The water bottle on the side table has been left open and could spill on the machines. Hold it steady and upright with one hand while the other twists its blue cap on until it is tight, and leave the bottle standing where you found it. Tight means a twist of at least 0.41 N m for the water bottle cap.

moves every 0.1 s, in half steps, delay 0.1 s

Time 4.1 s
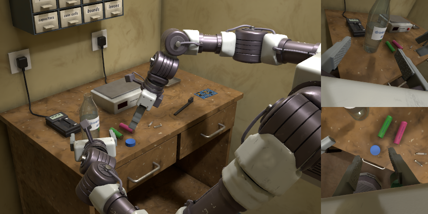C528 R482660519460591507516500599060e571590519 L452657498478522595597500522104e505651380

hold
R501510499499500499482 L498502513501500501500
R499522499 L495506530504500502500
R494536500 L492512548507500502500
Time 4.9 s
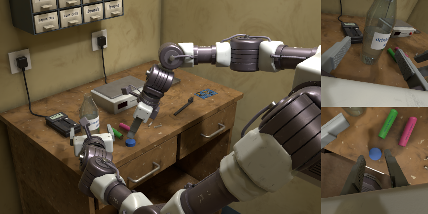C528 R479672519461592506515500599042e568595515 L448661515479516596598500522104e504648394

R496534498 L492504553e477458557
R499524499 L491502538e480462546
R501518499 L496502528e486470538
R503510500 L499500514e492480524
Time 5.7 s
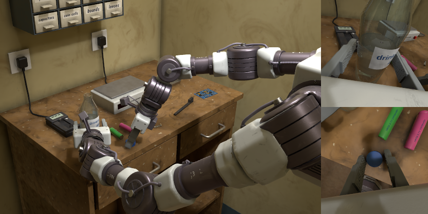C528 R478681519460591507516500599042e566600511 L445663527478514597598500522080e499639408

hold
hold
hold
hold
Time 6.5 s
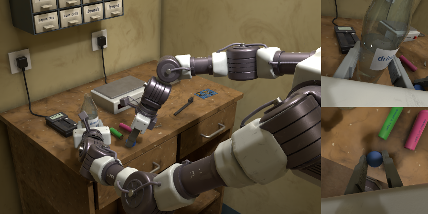C528 R478681519460591507516500599032e566600511 L445663527478514597598500522055e499639408

L504496499500500500493
L504496499500500500504
hold
hold
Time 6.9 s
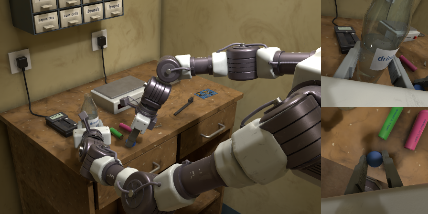C528 R478681519460591507516500599032e566600511 L445663527478514597598500522054e499639408

hold
hold
hold
L504496499
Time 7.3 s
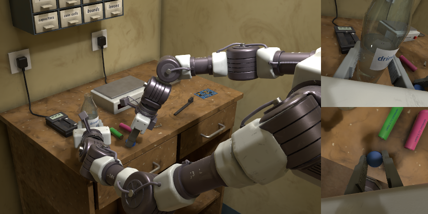C528 R478681519460591507516500599032e566600511 L445663527478514597598500522054e499639408

hold
hold
R506482497
R507466496
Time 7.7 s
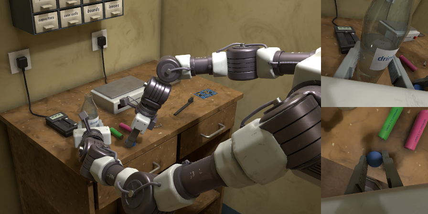C528 R478681519460592506516500599032e566600511 L445663527478514597598500522054e499639408

R510456496499490501500
R513456493499480501500 L503494497
R519456491500470500500 L504488499
R520454487500466500500 L506480497
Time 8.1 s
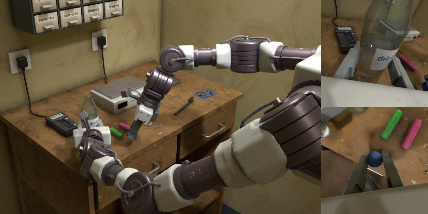C528 R479672518459591502505500600032e568596515 L445663527478514597598500522054e499639408

R523454487500464500500 L512474495
R525454488500464500500 L522470491
R525456488499464499500 L536476489
R525456488499466499500 L546486485
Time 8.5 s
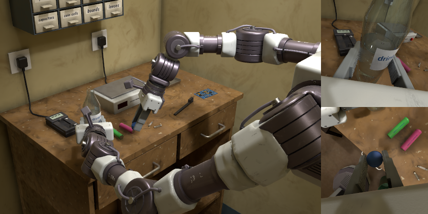C528 R484662516460591492478499598032e572590520 L448658526478515597598500522054e499641405

R525454488500464500500 L554494482503500500500
R526454487500464500500 L559496481
R526454487500464500500 L560496482
R526456487500464500500 L557496482
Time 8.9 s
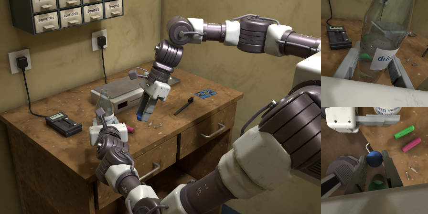C528 R488653514464591481453500588032e574583523 L460657522478514597598500522054e504647397

R525456488500464500500 L557498482
R525456488499466499500e492454494 L557498482
R526454487499464499500e491448487 L560498482e532524481
R527454488500464500500e491448484 L559496481e533524483
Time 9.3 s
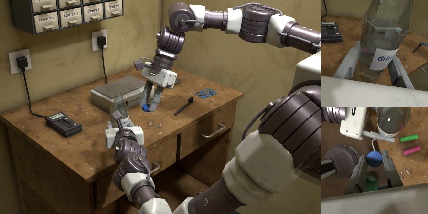C528 R493643512471591472431500572032e575574523 L472658519478514597598500522054e510653391

R526454490500466500500e488452481 L559496481
R526454490500464500500e485448475 L557496482
R526456490500464500500e484446471 L554498482
R524456491500464500500e480452467 L553498484
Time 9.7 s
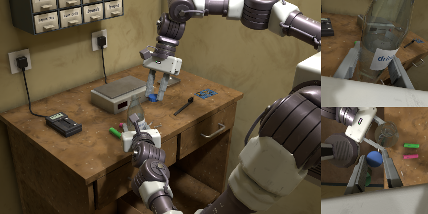C528 R498633510479591465414500550032e574562520 L484658515478514597598500522054e517658386

R520458492500468500500e480454464 L547498486
R517462492500474500500e482460465 L539498489
R510468496500482500500 L527498491
R501476499500490500500 L520498495
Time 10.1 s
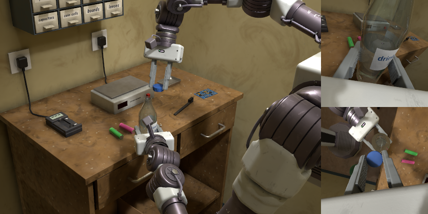C528 R502624509487591461405500530032e572551514 L493658512478514597598500522054e523661382

R500488500 L511496498
R501496499
hold
hold
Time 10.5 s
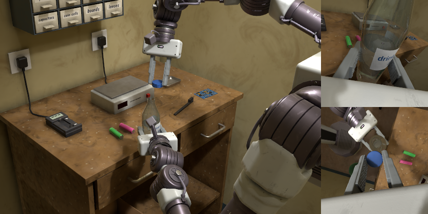C528 R501622509489591461404500527032e569549511 L495658512478514597598500522054e524662381

hold
hold
L501498499
hold
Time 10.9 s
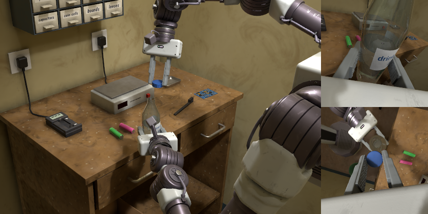C528 R501622509489591461404500527032e569549511 L495658512478514597598500522054e524662381

L501498499
L501498499
hold
hold
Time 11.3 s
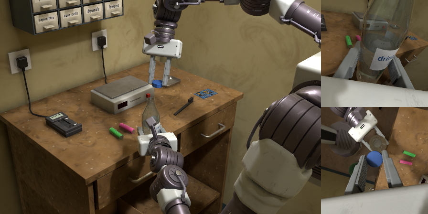C528 R501622509489591461404500528032e569549511 L495658512478514597598500522054e524662381

R499500490
R494502481
R488504470
R483506464
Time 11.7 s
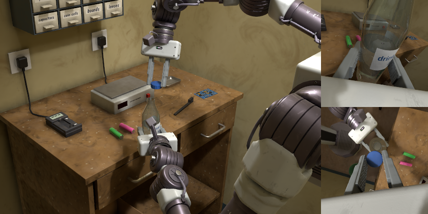C528 R499623507489591461404500528032e569550510 L495658512478514597598500522054e524662381

R487512471
R492518480
R499520490
R503520497
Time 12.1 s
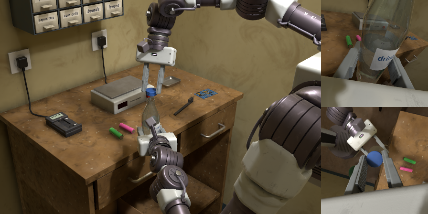C528 R496626501489591461404500527032e566552508 L495658512478514597598500522054e524662381

R504518499
R506518497
R506516497
R504514499
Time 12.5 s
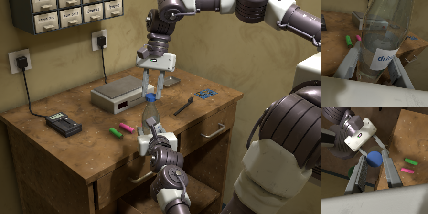C528 R496630501489591461404500527032e566554510 L495658512478514597598500522054e524662381

R504508499
hold
hold
R504502499500500500513
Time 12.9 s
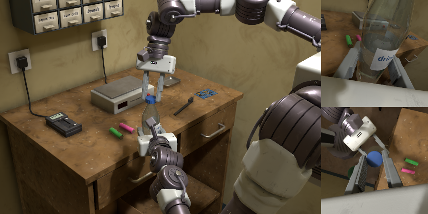C528 R496632501489591461404500527032e566555510 L495658512478514597598500522054e524662381

hold
hold
R503498497
hold
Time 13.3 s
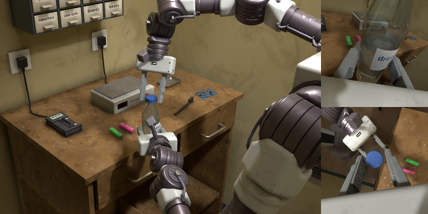C528 R496632501489591461404500527046e566556510 L495658512478514597598500522054e524662381

hold
R504498499504500499500
R506498500514500495500
R507500502526500492500
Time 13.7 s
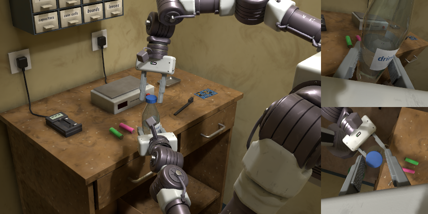C528 R496632501490592463404500528046e566555510 L495658512478514597598500522054e524662381

R506500503533500491500
R507500505534500490500
R505498506534500490500
R505498506530500491500
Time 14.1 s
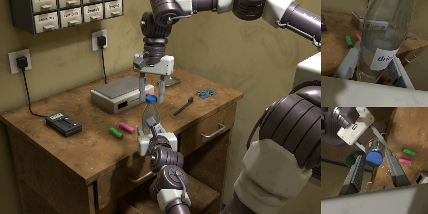C528 R497632503496599486404500527046e562550502 L495658512478514597598500522054e524662381

R506498503521500494500
R506500500510500496500
R506500500504500499500
hold
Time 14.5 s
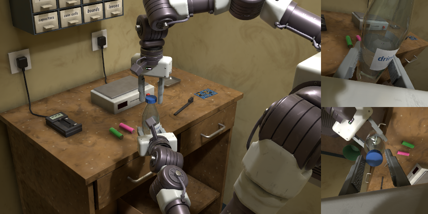C528 R497632503500600500404500527046e558548494 L495658512478514597598500522054e524662381

hold
R504498499500500500483
hold
hold
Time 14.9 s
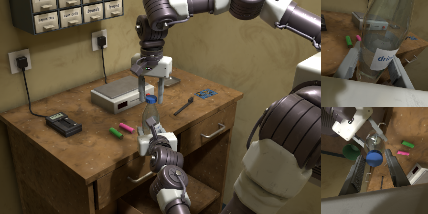C528 R497632503500600500404500527043e558548494 L495658512478514597598500522054e524662381

hold
hold
hold
R506500500499508501494
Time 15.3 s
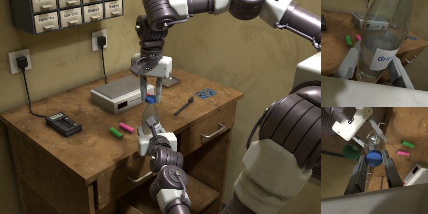C528 R497632503500600500404500527033e558548494 L495658512478514597598500522054e524662381

R506502500500522500500
R504504499500540500500
R504506499500560500500
R504506499500578500500e494514500
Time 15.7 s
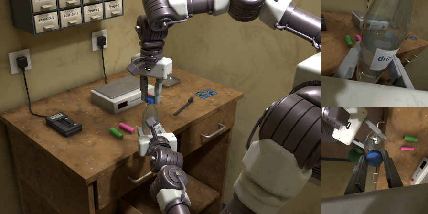C528 R497633503500600500412500548032e558550495 L495658512478514597598500522054e524662381

R504504499500592500500e496508498
R507502499500598500500e496506498
R507504499500602500500e496508498
R504504499500602500500e493510495
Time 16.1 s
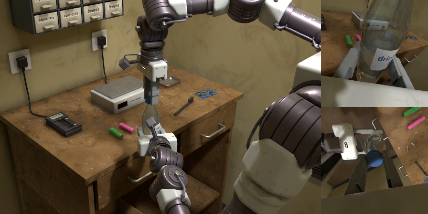C528 R497633503500600500464500593032e558550495 L495658512478514597598500522054e524662381

R504504499500600500500e493508495
R506504497500600500500e494506497
R506504497500602500500e496504496
R506504497499602499500
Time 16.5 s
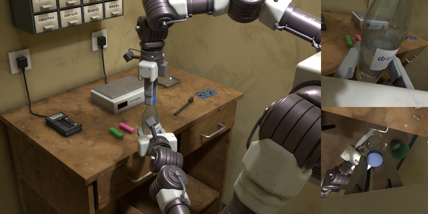C528 R497633503500600500538500593032e558550495 L495658512478514597598500522054e524662381

R506504497499602499500e495508494
R506506497500600500500
R506504497500600500500e496508498
R506506497497602500500e496504496
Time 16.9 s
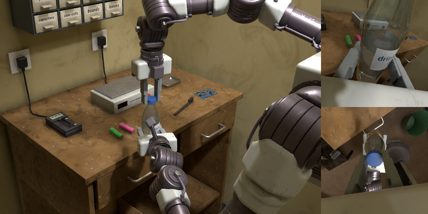C528 R497633503500600501591500541032e558551495 L495658512478514597598500522054e524662381

R506504497497600500500
R506504497499600499500e496508496
R506504497499602499500
R506504497500602500500e496510498
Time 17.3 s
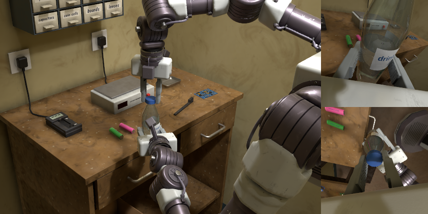C528 R497633504500600501594500467032e558550495 L495658512479514597598500522054e524662381

R506506497499602501500e497504500
R506504497499602501500e496506498
R506504497499602501500e493510498
R504504496497600500500e494508497
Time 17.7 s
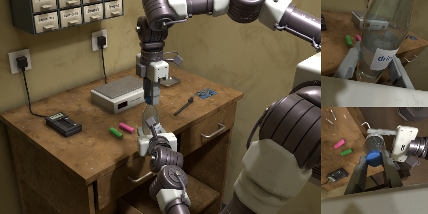C528 R497633504500600501545501411032e558551495 L495658512478514597598500522054e524662381

R504506496497602500500e494508497
R504504496500596500500e496506496
R503504497500588500500
R504504499499578501500e496514501
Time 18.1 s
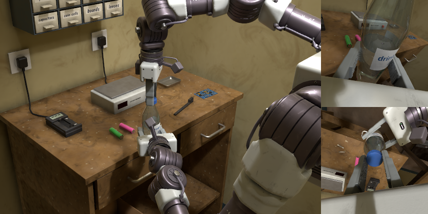C528 R497634503501600501476501403033e558550495 L495658512480514597598500520054e523661381

R504504499499570501500
R507504499499558501500e496508501
R506504497499546501500
R506504497500532500500
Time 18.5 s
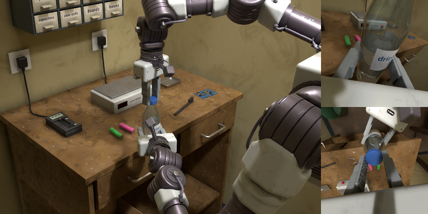C528 R497634503500600500436500423033e558551495 L495658512481513597598500520054e523661381

hold
R506504497499508499500
hold
hold
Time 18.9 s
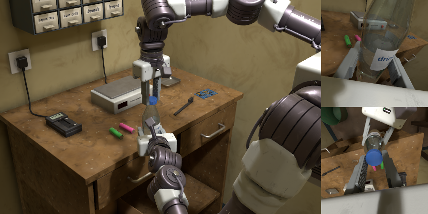C528 R497634503500600500430500429033e557552495 L495658512481514597598500520054e523661381

R506504497500506500515
hold
R506502500
hold
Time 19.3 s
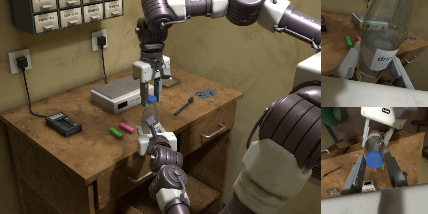C528 R497634503500600500428500430045e557552495 L495658512478513597598500522054e524662381

R504498499
hold
R504490499500500500522
R504472499
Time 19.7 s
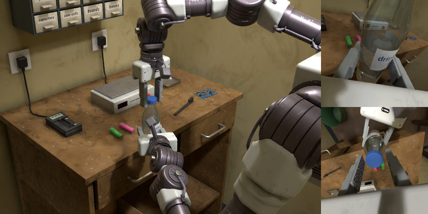C528 R497634503500600500428500431048e557552495 L495658512478514597598500522054e524662381

R510456499500494500500
R517446498500484500500e514458492
R528450501501476504500e536446518 L496498501
R542462504504472510500e560450553 L484496506
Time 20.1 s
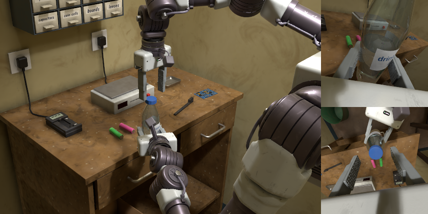C528 R498625503500600501434501425070e559546494 L495658512478514597598500522054e524662381

R549474506506470516500 L466496513
R552484506509470519500 L448496518
R551488505509470519500 L433498521
R550488500509470519500 L423496523
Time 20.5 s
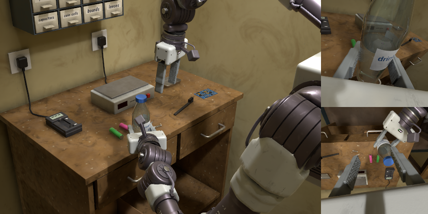C528 R508620505487599505452499412070e575536508 L485658515478513597598500522054e519659384

R550488500512470519500 L416496524
R552488503513470518500 L415496526
R551490505515472516500 L414494525
R547490503514476515500 L415494526
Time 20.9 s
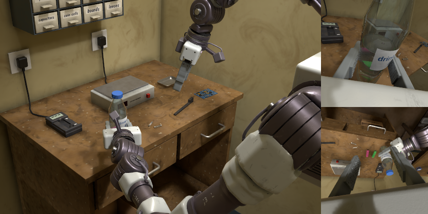C528 R519617506472595510473502404070e592533519 L466658521479513597598500522054e509652392

R538490500512480510500 L418496524
R525492501510484507500 L426498523
R516496499505490506500 L441506516
L464516509
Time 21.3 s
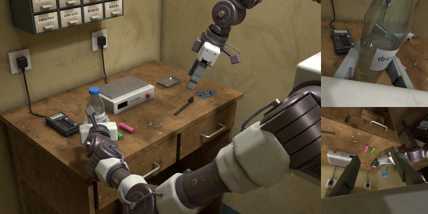C528 R525616507462592514487509401070e603532524 L449658526479513597598500522054e500642402

R504498499 L486522502
L497518500
L501512499
hold
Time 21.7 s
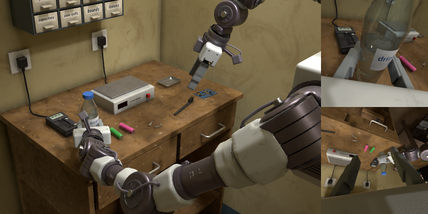C528 R526616507462591513488509401070e604532525 L445663527478514597598500522054e498639408

L503500497
hold
hold
hold
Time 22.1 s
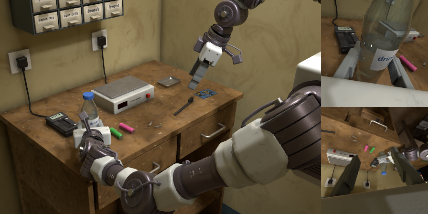C528 R526616507462591513487509401070e604532525 L445663527478513597598500522054e498639408

hold
R499500499
hold
hold
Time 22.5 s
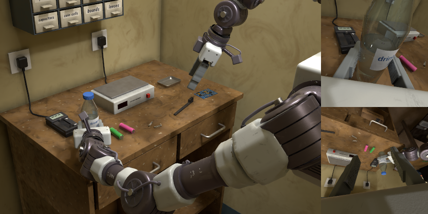C528 R525616507462591513487509401070e604532525 L445663527478514597598500522054e498639408

hold
L503500497500500500517
hold
hold
